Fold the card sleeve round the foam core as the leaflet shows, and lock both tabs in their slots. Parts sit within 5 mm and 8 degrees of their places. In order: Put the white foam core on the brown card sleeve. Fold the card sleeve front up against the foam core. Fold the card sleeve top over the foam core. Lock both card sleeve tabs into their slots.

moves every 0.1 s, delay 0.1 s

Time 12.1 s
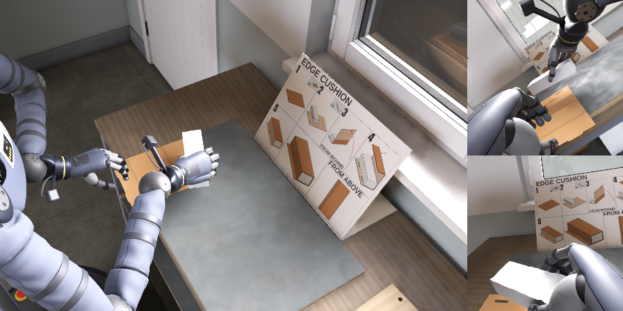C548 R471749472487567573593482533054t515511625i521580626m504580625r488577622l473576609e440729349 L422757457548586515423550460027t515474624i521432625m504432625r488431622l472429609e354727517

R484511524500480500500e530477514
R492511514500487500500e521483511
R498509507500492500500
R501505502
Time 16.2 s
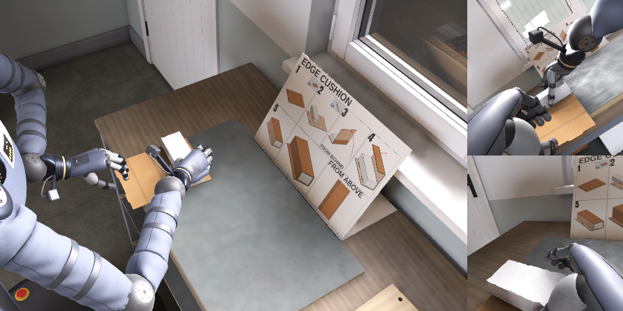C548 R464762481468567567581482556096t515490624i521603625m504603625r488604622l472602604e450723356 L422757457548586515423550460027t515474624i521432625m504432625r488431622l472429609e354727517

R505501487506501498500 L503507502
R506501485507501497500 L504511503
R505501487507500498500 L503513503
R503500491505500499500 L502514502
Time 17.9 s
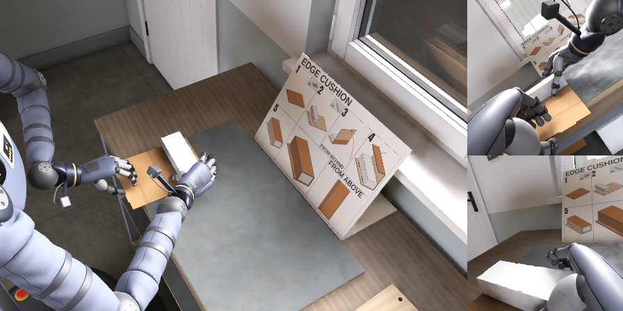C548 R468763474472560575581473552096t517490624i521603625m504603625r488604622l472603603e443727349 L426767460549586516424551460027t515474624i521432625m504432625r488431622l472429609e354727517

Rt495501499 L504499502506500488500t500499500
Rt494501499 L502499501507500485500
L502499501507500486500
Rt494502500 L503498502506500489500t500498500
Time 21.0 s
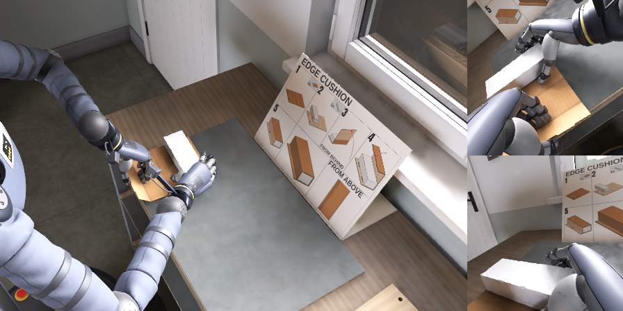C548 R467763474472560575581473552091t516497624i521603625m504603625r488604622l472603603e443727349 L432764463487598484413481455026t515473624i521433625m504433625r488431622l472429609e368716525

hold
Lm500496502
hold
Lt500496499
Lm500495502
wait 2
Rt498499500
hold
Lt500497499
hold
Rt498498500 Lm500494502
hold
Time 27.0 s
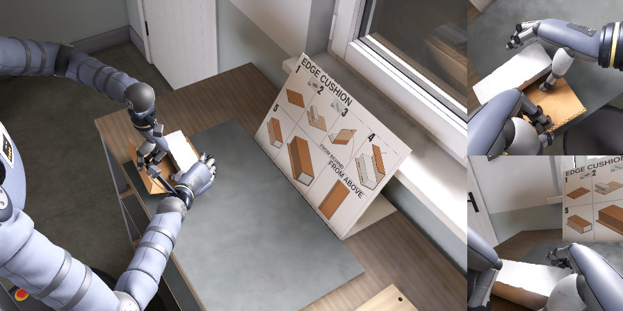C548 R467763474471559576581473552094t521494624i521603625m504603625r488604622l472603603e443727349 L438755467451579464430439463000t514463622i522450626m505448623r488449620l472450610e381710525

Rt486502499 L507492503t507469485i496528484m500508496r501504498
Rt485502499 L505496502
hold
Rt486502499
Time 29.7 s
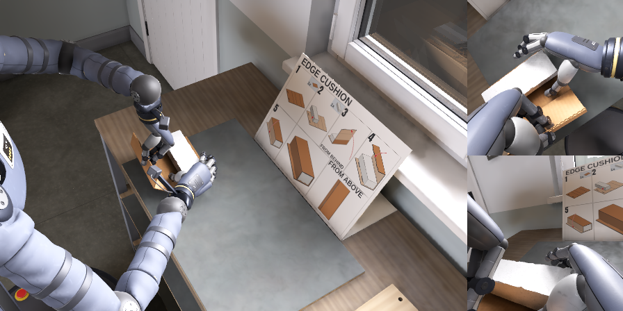C548 R467763474471559575581474552094t521495624i521603625m504603625r488604622l472603603e444727349 L441751468450579464430439463000t515463623i521451625m505450622r488450621l473451610e384708525

L501499500
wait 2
Rt487501499
hold
Lm498511493
hold
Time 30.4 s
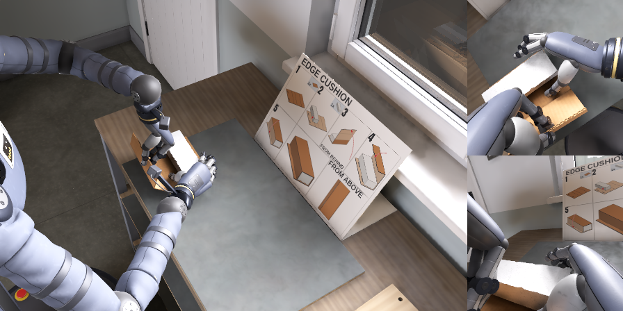C548 R467763474471559575581474552094t521495624i521603625m504603625r488604622l472603603e444727349 L441751468450579464430439463000t515464623i521451625m507450622r488450621l473451610e384708525

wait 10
Lt509469485i496528484m500512492
hold
hold
hold
hold
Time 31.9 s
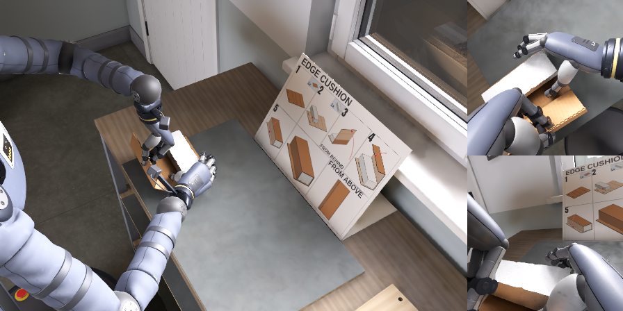C548 R467763474471559575581474552094t520494624i521603625m504603625r488604622l472603603e444727349 L441751468450579464430439463000t515464623i522451625m505451621r488450621l473451610e384708525

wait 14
Lt509469486m500513491r500501500
hold
hold
hold
hold
hold
hold
hold
hold
hold
Rt487502499
hold
hold
hold
hold
hold
hold
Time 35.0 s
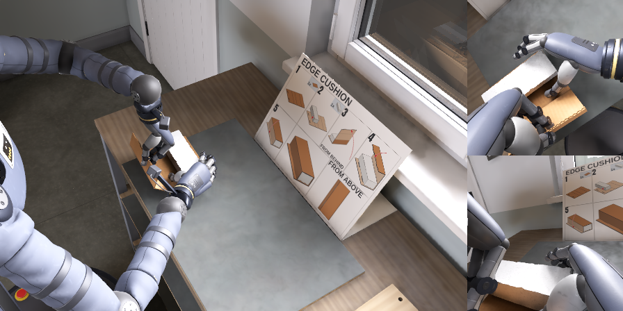C548 R467763474471559575581474552094t520494623i521603625m504603625r488604622l472603603e444727349 L441751468450579464430439463000t515464624i522451625m505451621r488451621l473451610e384708525

hold
hold
hold
hold
Rt487502500
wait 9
Rt486502499
hold
hold
hold
Rt486502500
hold
hold
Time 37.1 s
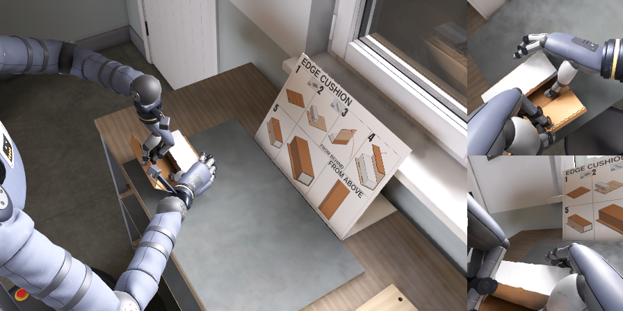C548 R467763474471559575581474552094t520495624i521603625m504603625r488604622l472603603e443727349 L441751468450579464430439463000t515464624i522451625m505451621r488451621l473451610e384708525

hold
R501505500500500498500t486501499 L493507496501500498500
R501503500 L487515493502500496500
R504497499501498498500 L486516494502500497500
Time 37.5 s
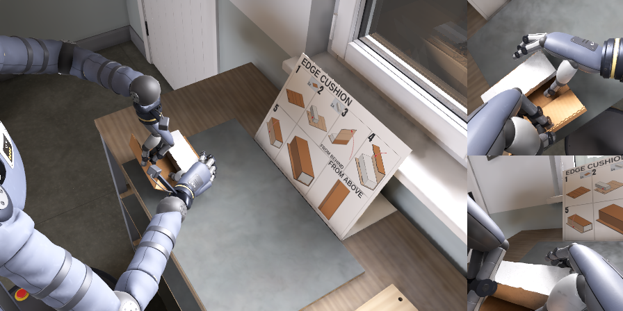C548 R467763474471559575581474552094t520495624i521603625m504603625r488604622l472603603e444727349 L441753467451580465429440463000t516464624i522451625m505451621r488451621l473451610e383709525

R506490500501495499500 L489513495501500498500
R508482503501492501500 L494509497501500499500
R508477507502490503500t502498500 L498505499501499499500t508469485m501511492r500503498
R508478511503487504500t507495500 L499503500
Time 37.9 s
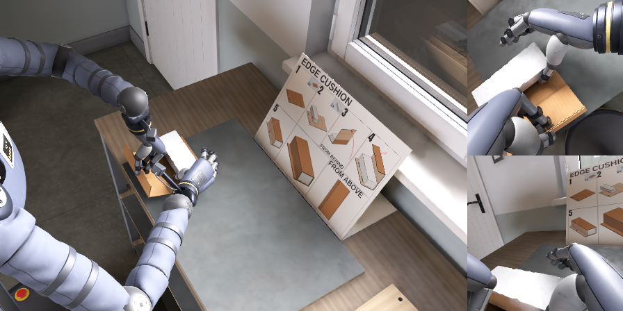C548 R468759475465558574578474557092t507496624i521603625m504603625r488604622l472603603e452720350 L436758465455583467426445461000t516464624i521451625m505452621r488451621l473451610e379711525

R509481515502485505500t507495500
R514487521501486506500t505497500
R516494526501487505500 L499501501m502510493r500501500
R510500524501489503500
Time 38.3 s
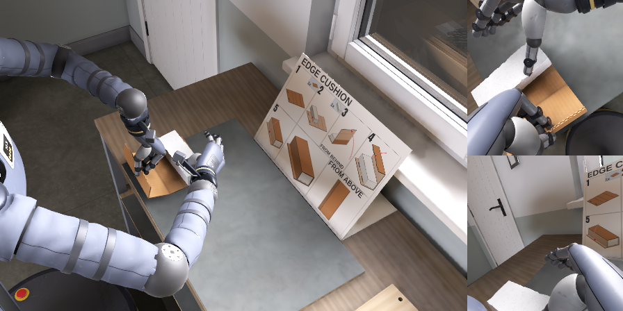C548 R472751482447552567567477571096t514491624i521603625m504603625r488604622l472603603e469698363 L436758465456584467426445461000t516465624i521452625m504452620r488452620l473451610e378712525

R503504518500492502500
R499508511500496502500 L499499500500499501500
R499509506500498501500 L500499500
R499511503 L501499500499499501500
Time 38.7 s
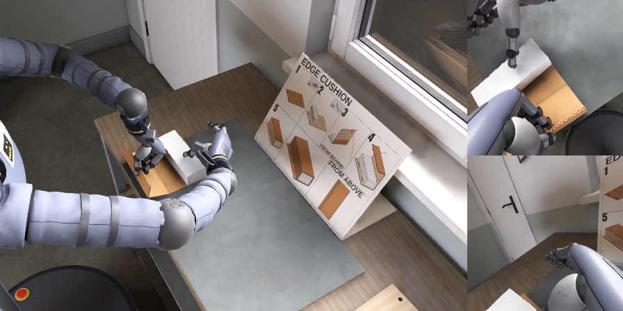C548 R474752490437549560558479578096t515490624i521603625m504603625r488604622l472603603e469693379 L436758465456583467426445460000t516465624i521452625m504452620r488452620l473451610e378712525

R499512501500499500500 L501498500t507468484r501502499
R499513500 L501498501499500502500
R499514500t495500500 L502497501
R499511500500500499500t492500500 L505492502499499502500
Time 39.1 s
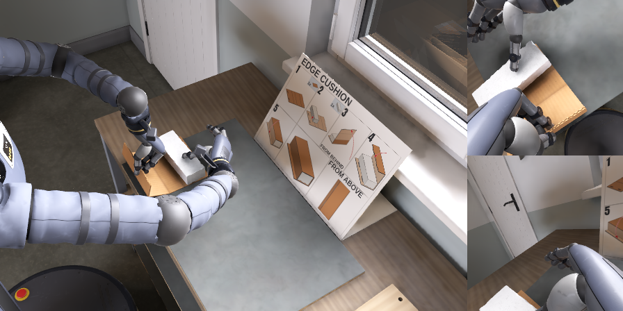C548 R474756490435548559557480580096t521491624i521603625m504603625r488604622l472603603e467695383 L436758465455582465427444461000t516465624i521452625m504452620r488453620l473451610e378711525

Rt488500499 L508486504499499502500
Rt486500499 L511482507499500502500
Rt485500499 L514480508499500503500
R499504500t485500499 L518478510499499503500
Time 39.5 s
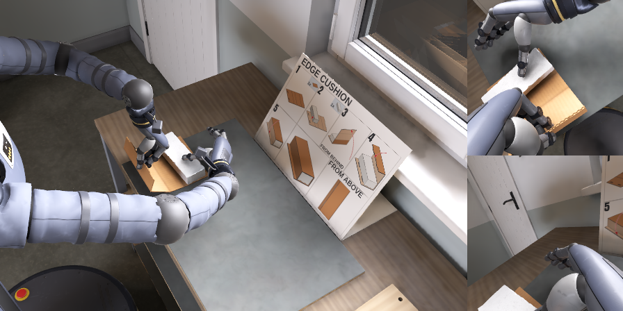C548 R474758490435548558557480580096t522491624i521603625m504603625r488604622l472603603e467696384 L439752467453581464429441461000t516465624i521452625m504452620r489453620l473451610e381709525

Rt485499498 L521479511498499503500
Rt486499498 L523481513498500503500t506468485m502510494
Rt486499498 L526483514498500503500
Rt486499498 L526487514498500504500
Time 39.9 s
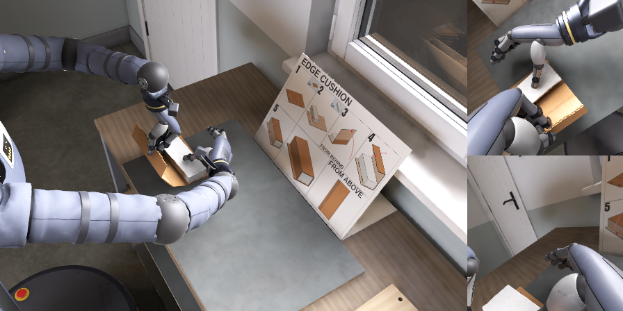C548 R474758491435548558557480580096t517492624i521603625m504603625r488604622l472603603e467696384 L447743472450578462432437462000t516464624i521452625m504453620r489453620l473451610e388705525

L524491512498500504500
Rt487499497 L514495507
L505498503
Rt487501498
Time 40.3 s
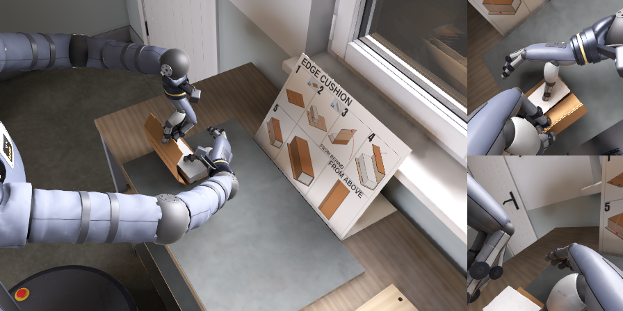C548 R474758491435548558557480580096t515491624i521603625m504603625r488604622l472603603e467696384 L456739477446574460435433464000t516464624i521452625m504453620r489453620l473451610e394701523

Rt488502498
Rt490503499
Rt492503499
L498500499501499498500t502483494i498514493m501505497r500501500
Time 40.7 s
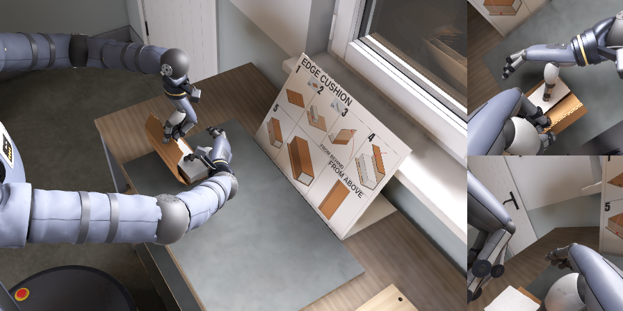C548 R474758491435548559557480580096t514492623i521603625m504603625r488604622l472603603e467696384 L456739477446574460435433464000t516464624i521452625m504453620r489453620l473451610e394701523

Rt496503500 L494498496503499495500t500499500i500499500m500501500r500500501
L488495492506499491500t500501500m500499500r500498500l500498500e489499509
Rt499503500 L482492489508499486500t500502500i500498501m500497500r500497500l500497500
Rt497502500 L478491486510499482500t501503499i500497500m500497499r500497499l500496500
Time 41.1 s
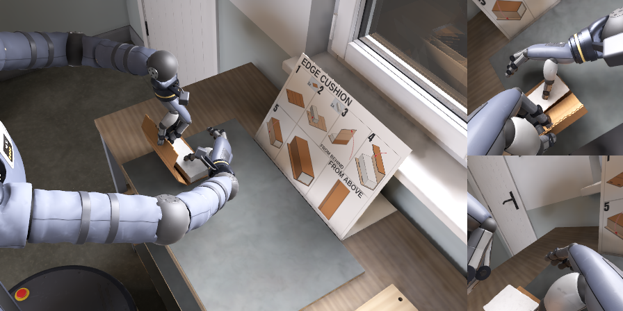C548 R474758490435549558557480580095t516493624i521603625m504603625r488604622l472603603e467696384 L452738474455582464429443459001t515467624i521450625m503451621r489452620l473450610e391701525

Rt499501500 L474492484512498481500t500507500i500489500m499491502r500492500l500488500
Rt498500500 L470496482512498480500t500515500i500481500m499482503r500481501l499479500
Rt495501500 L468500480512499480500t500519501i500479501m500478504r500478502l500478501
Rt495501499 L468504479511499482500t500512500i500481500m500485502l500485500
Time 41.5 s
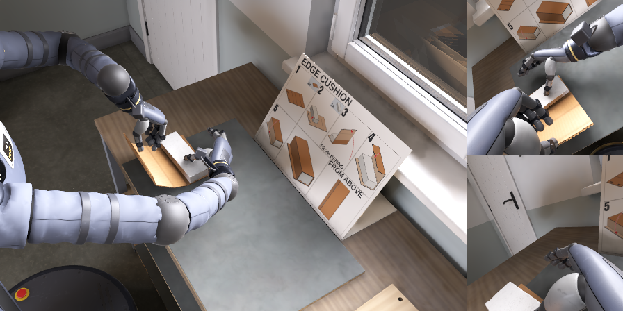C548 R474758490435549559557480580094t518494624i521603625m504603625r488604622l472603603e466697384 L442736468483597480418475449026t515477624i521436626m502437623r488437621l472433610e384703528

Rt494501499 L469506479510499484500m500488501l501489499
Rt494501499 L470511480509499486500m501493501r499492500e500517489
Rt494502500 L473519482507499488500
Rt495502501 L478526486505499490500
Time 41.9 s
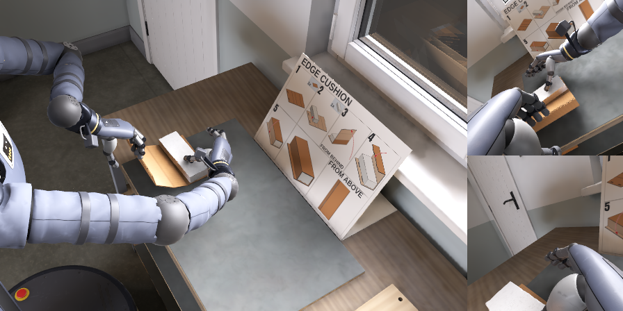C548 R474758490435549559557480580094t518494623i521603625m504603625r488604622l472603603e466697384 L429740459507600495416503446050t515486624i521421626m503422625r488423622l473419609e382710524

L485531491505499492500
L493533496505499493500
L501534501504499494500e492507497
Rt495500499 L504527503503499496500e495503500
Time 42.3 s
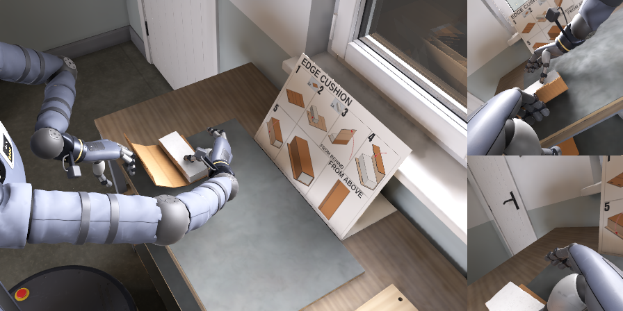C548 R474758490435549559557480580093t518495624i521603625m504603625r488604622l472603603e467697384 L424753456519598502418518446050t515486624i521421625m504421626r487420622l473419609e378718520

hold
L500502501
Rt495501500
hold
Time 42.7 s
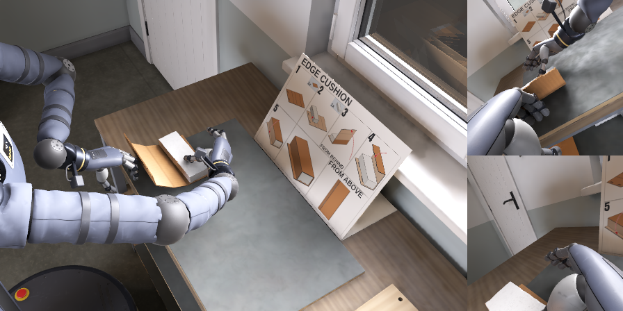C548 R474758490435549559557480580094t518495624i521603625m504603625r488604622l472603603e466697384 L425758457522597505419521445050t515486624i521421625m504421626r487420622l473419609e377718520

L501500500
hold
Rt494501500
hold
hold
hold
hold
hold
hold
Rt493500499
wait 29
Rt493501500
hold
hold
hold
hold
hold
hold
hold
hold
hold
hold
hold
hold
hold
hold
hold
hold
L508504506503500495500i500499500m500499500r500499500l500499500
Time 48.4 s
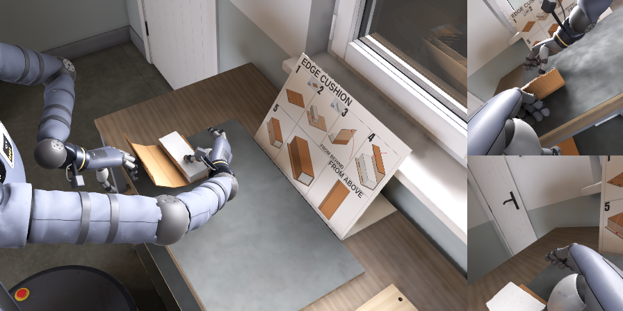C548 R474758490435548559557480580093t518495624i521603625m504603625r488604622l472603603e466697384 L425758457522598505419521445050t515486624i521421625m504421626r487420622l473419609e377718520

L516507512506501490500t500509501i500490500m500490500r500490500l500493500
L519503515506501491500t500513501i500487500m500486500r500487500l500490499
L520495515504501494500t500511500m500486499e505489508
L522483516503501496500m500490499l500496499e508485511
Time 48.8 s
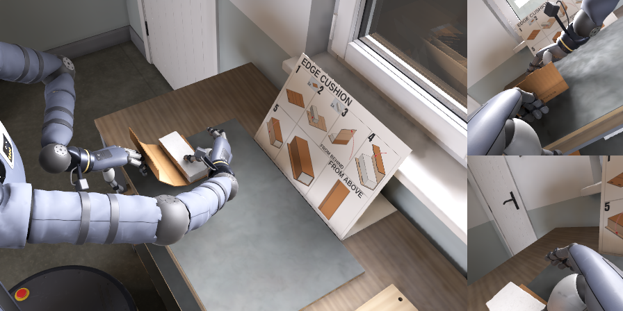C548 R474758490435549559557480580093t518495624i521603625m504603625r488604622l472603603e466697384 L431760461532594511421532448066t515494625i521412626m504413626r487412622l473411609e376717521

L521475516502501497500m500494499l500497499e507483512
L519479514e504484511
Rt492500499 L517489513e501488509
L516496511500500499500e501491507
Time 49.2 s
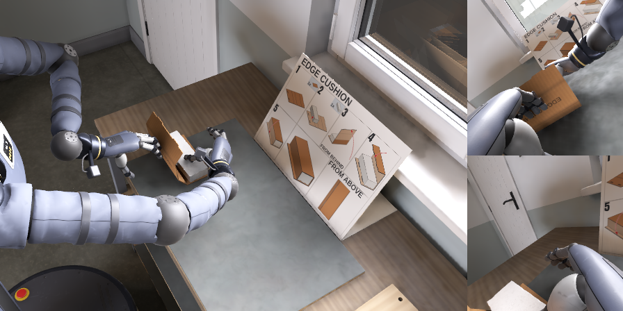C548 R474758490435548559557480580092t518496624i521603625m504603625r488604622l472603603e467697384 L440751467536592513422538450077t515499624i521408626m504406625r487407622l473406608e379710526

L516498510
L515497509
Rt493498500 L513495508501500499500m500498500
L511490507502500498500m500499501
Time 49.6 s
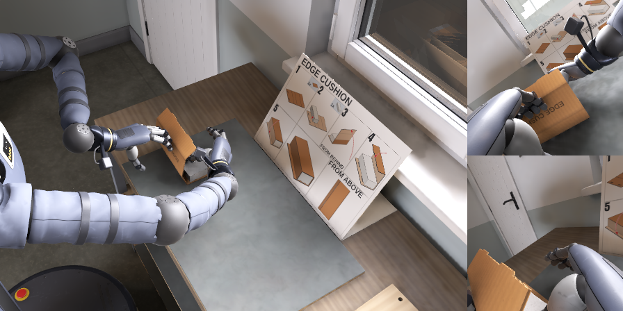C548 R474758490435548559557480580091t517497624i521603625m504603625r488604622l472603603e466697384 L446750472537592513422538450077t515499624i521408626m504405625r487407622l473406608e379707528

L509486506502500497500
Rt494498499 L508487505503500495500
L507489504503500494500
L506495503502501496500m501499500
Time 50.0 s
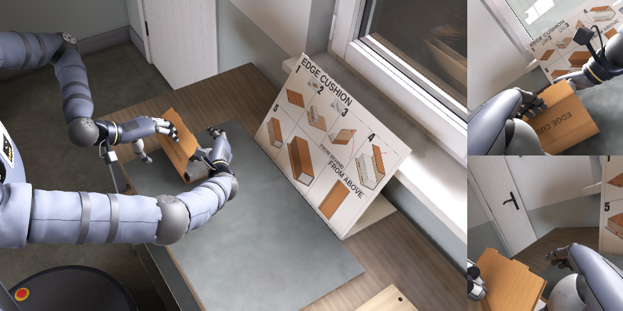C548 R474758490435548559557480580091t517498625i521603625m504603625r488604622l472603603e467697384 L450744475542589517425544451077t515499624i521408626m504406625r487407622l473406608e380705529

L505501503502501498500e502496501
L506507504501500498500
L506509504501500498500m499500500
L503508502m499500500
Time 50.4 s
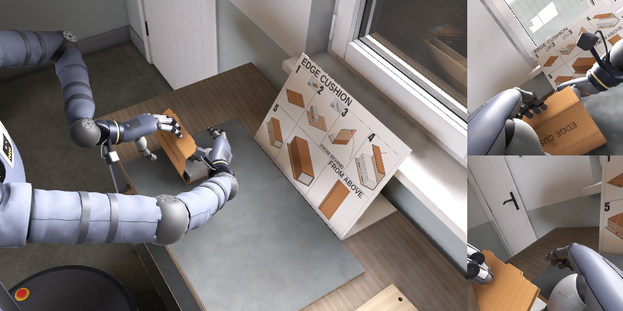C548 R474758490435548559557480580091t517498624i521603625m504603625r488604622l472603603e466697384 L453744476546587519427549453077t515499624i521408626m505406625r487407622l473406608e381704529

Lm499501500
Lm500502500
Lm500503500
hold
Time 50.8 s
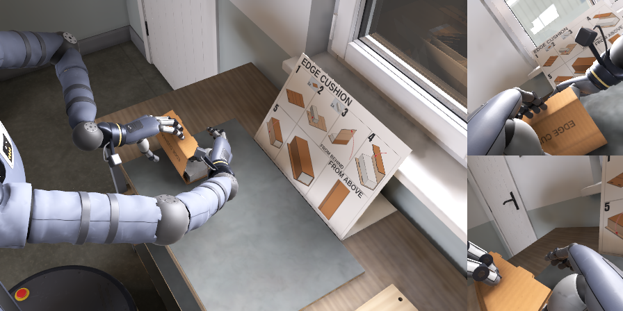C548 R474758490435548559557480580091t517498624i521603625m504603625r488604622l472603603e466697384 L454745477547586520427551454078t515499624i521408626m504405625r487407622l473406608e380705529

Lm499504501
hold
hold
Lm499504500
